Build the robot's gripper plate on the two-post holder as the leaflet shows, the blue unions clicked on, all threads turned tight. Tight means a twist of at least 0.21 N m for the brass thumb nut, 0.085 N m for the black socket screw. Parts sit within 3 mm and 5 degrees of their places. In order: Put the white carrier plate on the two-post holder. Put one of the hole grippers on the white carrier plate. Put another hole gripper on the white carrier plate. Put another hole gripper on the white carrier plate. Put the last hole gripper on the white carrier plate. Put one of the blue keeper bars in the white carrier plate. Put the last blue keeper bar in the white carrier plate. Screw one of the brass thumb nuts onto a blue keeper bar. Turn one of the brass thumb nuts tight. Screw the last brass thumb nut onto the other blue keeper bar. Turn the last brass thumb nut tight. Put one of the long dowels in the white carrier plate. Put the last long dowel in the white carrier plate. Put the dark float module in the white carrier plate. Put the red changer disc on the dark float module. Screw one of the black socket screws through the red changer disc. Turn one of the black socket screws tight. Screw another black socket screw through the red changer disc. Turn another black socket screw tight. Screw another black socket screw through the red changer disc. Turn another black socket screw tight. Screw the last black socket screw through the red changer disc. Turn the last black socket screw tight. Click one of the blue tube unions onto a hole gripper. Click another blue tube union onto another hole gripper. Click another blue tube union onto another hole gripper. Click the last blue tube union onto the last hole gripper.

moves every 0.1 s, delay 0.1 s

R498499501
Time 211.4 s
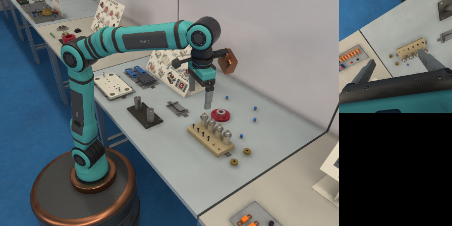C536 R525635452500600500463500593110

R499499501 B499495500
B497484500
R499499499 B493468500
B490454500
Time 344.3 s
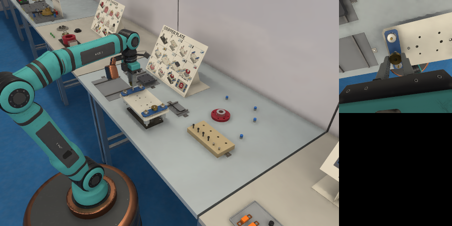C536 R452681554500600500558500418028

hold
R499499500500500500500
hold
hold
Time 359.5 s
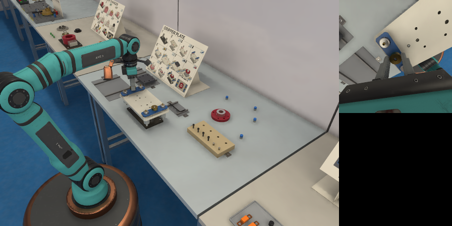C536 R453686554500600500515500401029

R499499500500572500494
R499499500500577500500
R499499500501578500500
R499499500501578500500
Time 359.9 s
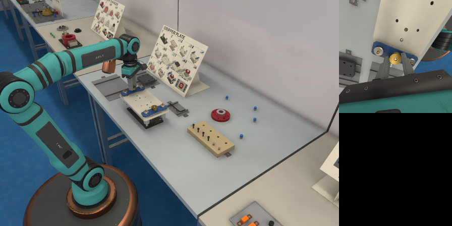C536 R453686554500600499445500416029

R499499500501578499500
R499499500500579499500
R499499500500579499500
R499499500500579499500
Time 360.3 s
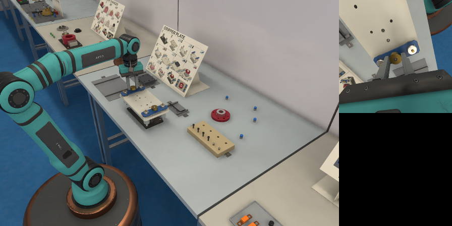C536 R453686554500600500401500484029

R499499500501579499500
R499499500501579499500
R499499500500579499500
R499499500500579499500
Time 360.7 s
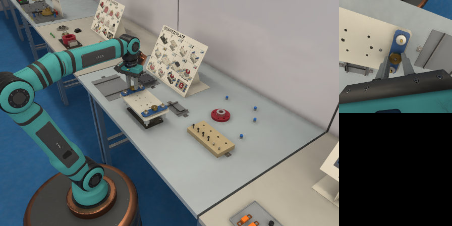C536 R453686554500600500422500562029

R499499500500579500500
R499499500500579500500
R499499500500579500500
R499499500500579500500
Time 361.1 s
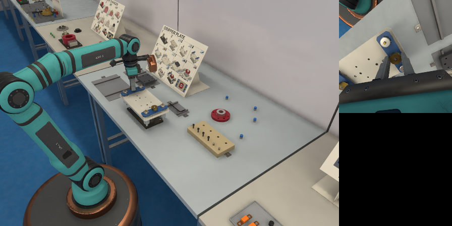C536 R453686554500600500493500600029

R499499500500579500500
R499499500500578500500
R499499500500578500500
R499499500500579500500
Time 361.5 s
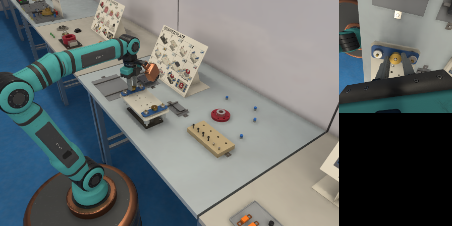C536 R453686554500600500569500572029

R499499500500579500500
R499499500500578500500
R499499500500570500500
R499499500500558500500
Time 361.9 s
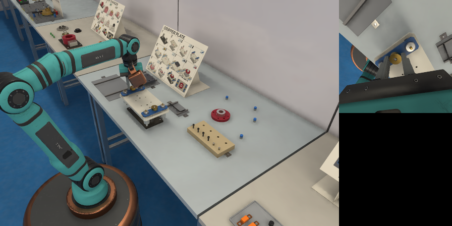C536 R453686554500600500600500498029

R499499500500539500500
hold
hold
hold
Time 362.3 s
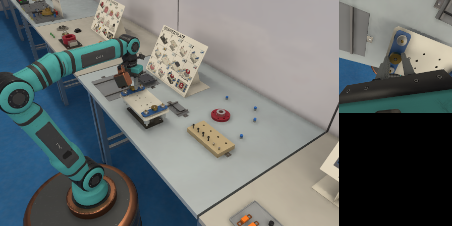C536 R453686554500600500591500458029

hold
hold
R499499500500487500510
R499499500500471500509
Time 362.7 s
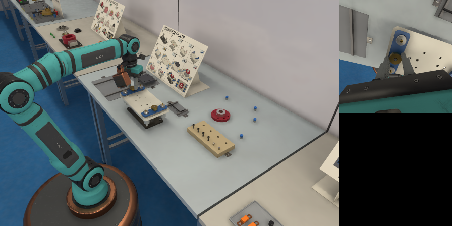C536 R453686554500600500591500458033

R499499500500451500500
R499499500500437500500
R499499500500428500500
R499499500500424500500
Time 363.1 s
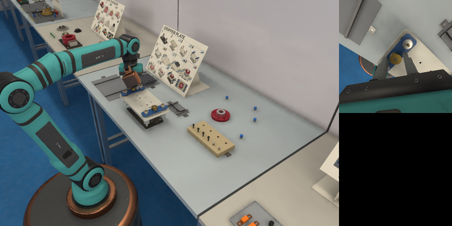C536 R453686554500600500599500514038

R499499499500422500500
R499499499500421500500
R499499499500421499500
R499499499500421499500
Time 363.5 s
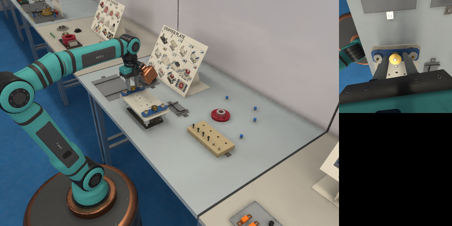C536 R453686554500600500557500582038

R499499499500421499500
R499499499500421500500
R499499500500421500500
R499499500500421500500
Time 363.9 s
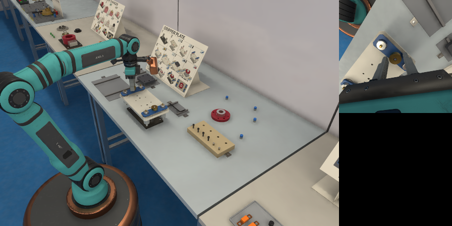C536 R453686554500600499477501597038

R499499500501422500500
R499498499500422500500
R499498499500422501500
R499499499500421500500
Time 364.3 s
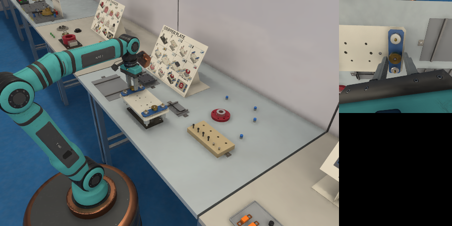C536 R452686554501600500413501549038

R499499500500421501500
R499499500500421500500
R499499500500421500500
R500499499500421500500
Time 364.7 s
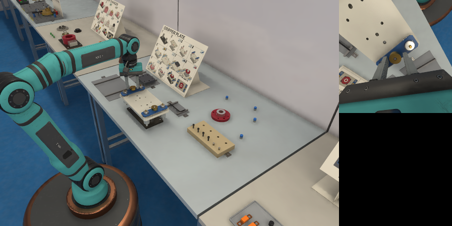C536 R452686554501600500405501468038

R499499499500421500500
R499499499500421500500
R499499500499421500500
R499499500499423500500
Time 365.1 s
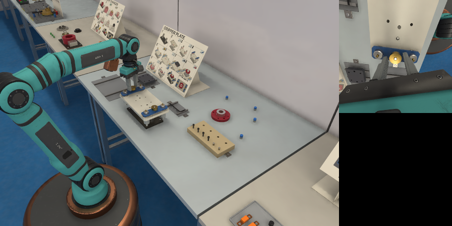C536 R452686554501600501460501408038

R500499500499431500500
R499499500499444500487
R499499499500475500500
R499499500500507500500
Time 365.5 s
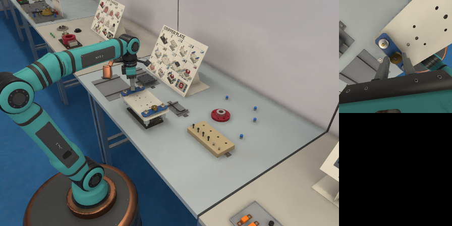C536 R453686554500600500522500402029

R499499500500539500500
R499499500500560500500
R499499500500572500496
R499499500501577500500
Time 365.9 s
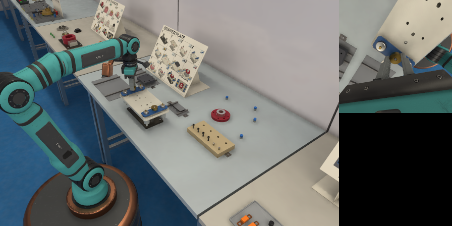C536 R453686554500600500473500404028

R499499500501578500500
R499499500501578500500
R499499500501579500500
R499499500501579500500
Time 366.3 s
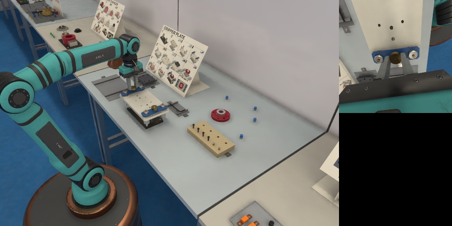C536 R453686554500600499411500454028

R499499501501579500500
R499499501500579499500
R499499501500579499500
R499499501500579499500
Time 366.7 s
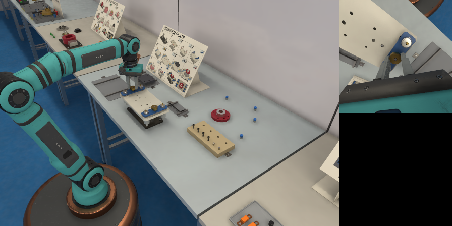C536 R453686554500600499406500535028

R499499500500578499500
R499499500500578499500
R499499500500579499500
R499499500500579499500
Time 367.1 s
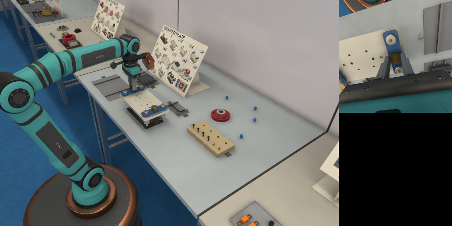C536 R453686554499600500463500593028

R499499500500579499500
R499499500500579499500
R499499500500579500500
R499499500500579500500
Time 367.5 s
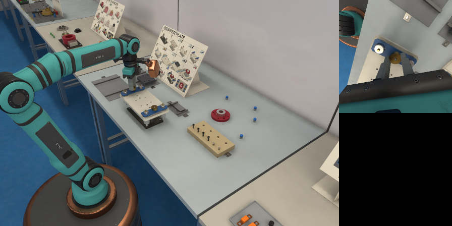C536 R453686554500600500544500590028

R499499500500579500500
R499499500500579500500
R499499500500579500500
R499499500500577500500
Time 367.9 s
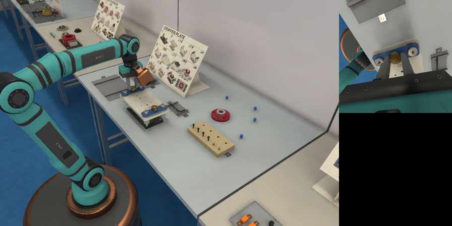C536 R453686554500600500596500528028

R499499500500569500500
R499499500500558500500
R499499500500539500500
R499499500500522500500
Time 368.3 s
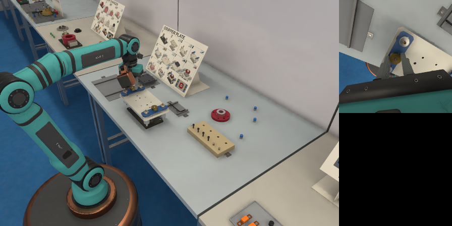C536 R453686554500600500593500463028

hold
hold
hold
hold
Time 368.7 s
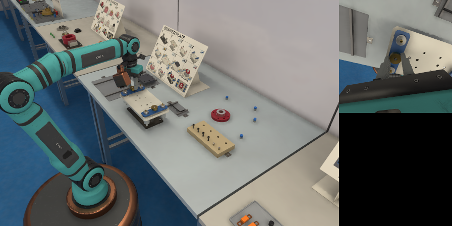C536 R453686554500600500590500456028

R499499500500487500510
R499499500500473500500
R499499500500455500500
R499499500500442500500
R499499500500433500500
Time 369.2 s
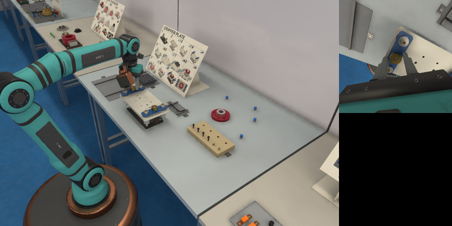C536 R453686554500600500599500483038

R499499500500429500500
R499499499500428500500
R499499499500427500500
R499499499500427500500
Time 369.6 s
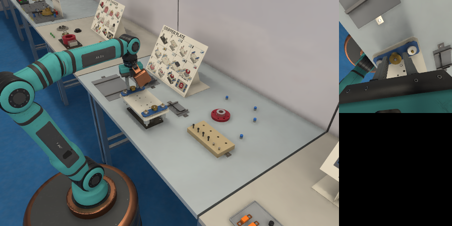C536 R453686554500600500584500554038

R499499499500427500500
R499499500501427500500
R499499500501427500500
R499499499501427500500
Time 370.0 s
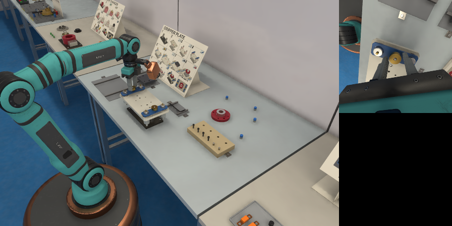C536 R453686554500600499532501595038

R499499499501427499500
R499498499500427499500
R499498499500427500500
R499499500500427500500
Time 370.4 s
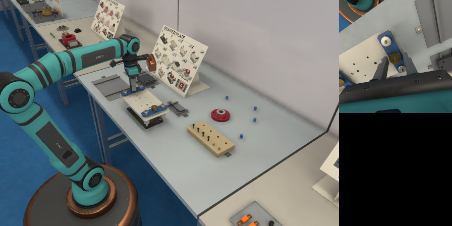C536 R453686554500600500457500590038

R499499500500427500500
R499499500500427500500
R499499499500427500500
R499499499500427500500
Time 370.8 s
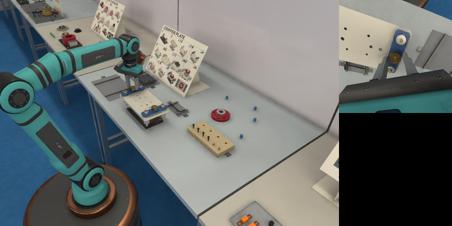C536 R452686554501600500403501525038

R499499499500427501500
R499499500500427501500
R500499500500428501500
R500499500500435500500
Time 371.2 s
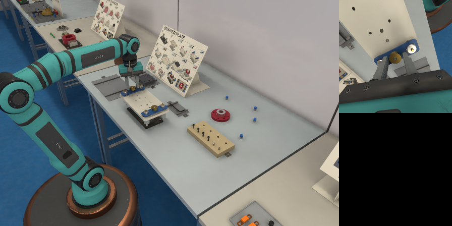C536 R452686554500600500413500450038

R499499499500448500487
R499499499500478500500
R500499500500509500471
R500499500500539500500
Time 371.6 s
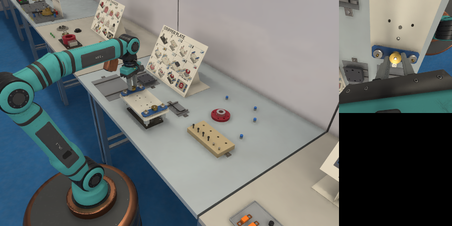C536 R452686554500600500447500415029

R499499500500559500500
R499499500500571500500
R499499500500575500500
R499499500500577500500
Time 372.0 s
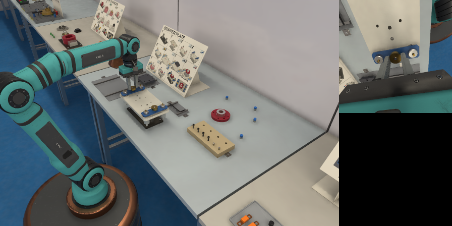C536 R452686554500600500409500459027

R499499500500577500500
R499499500500578500500
R499499500500578499500
R499499500500578499500
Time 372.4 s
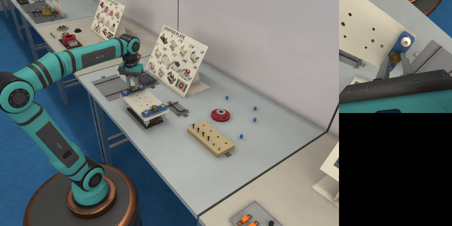C536 R453686554500600500408500538027

R499499500500578499500
R499499500500578500500
R499499500500578500500
R499499500500578500500
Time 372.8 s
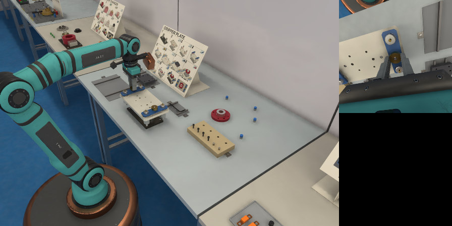C536 R453686554500600500465500594027

R498499500500576500500
R498499500500568500500
R498499500500557500500
R498499500500539500500
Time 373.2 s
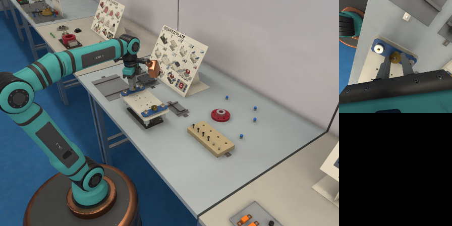C536 R453686554500600500541500591027

hold
hold
hold
hold
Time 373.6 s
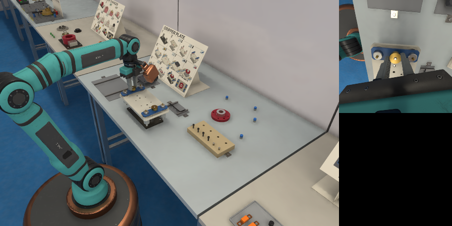C536 R453686554500600500563500577027

hold
R499499501500516500500
R499499501500531500500
R499499501500545500500
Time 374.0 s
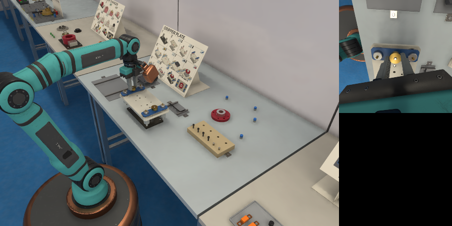C536 R453686554500600500569500573027

R499499501500548500500
R499499501500538500500
hold
hold
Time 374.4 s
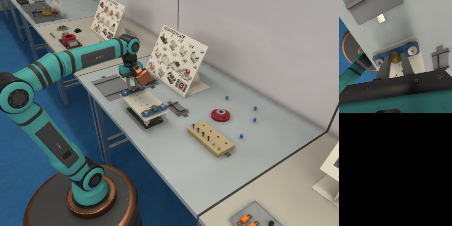C536 R453686554500600500593500536027

hold
hold
hold
R499499501500513500500
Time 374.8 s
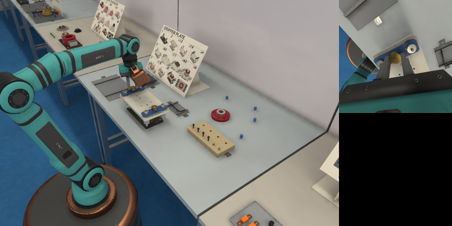C536 R453686554500600500595500531027

R499499501500523500500
R499499501500523500500
hold
hold
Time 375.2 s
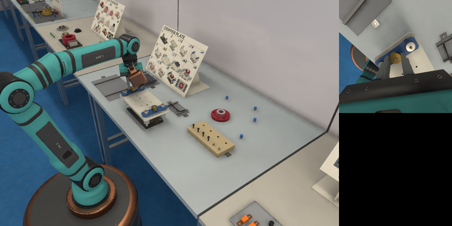C536 R453686554500600500599500515027

hold
R499499501501502500500
hold
hold
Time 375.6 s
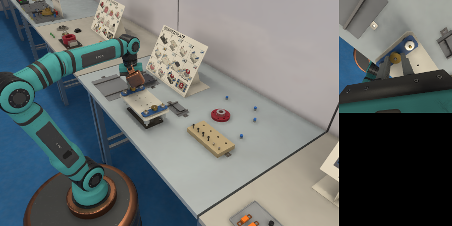C536 R453686554500600499600500510027

R499499500500500500500
hold
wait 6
R499499500500500500511
hold
